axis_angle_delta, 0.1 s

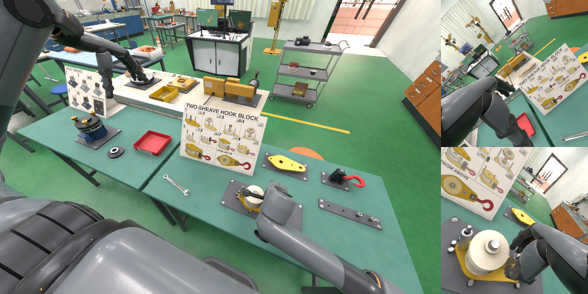R 431 -44 856, 0 1 -100, 99 -16 0, 34, tips 17 22 123, 26 72 125, 6 72 125, -13 40 66. L 405 451 1246, 0 0 -100, -100 0 0, 96, tips 17 13 122, 29 -106 123, 6 -107 125, -18 -107 121. Base. Camera 123 32 1437, 62 27 -73, 40 -92 0

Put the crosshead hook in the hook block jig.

right position: 0.0 0.0 1.7; gripper: 3.4; thumb: 0.0 0.0 0.0; index: 0.0 0.0 0.0; middle: 0.0 0.0 0.0; ring: 0.0 0.0 0.0
base: 0.0 0.0 0.0
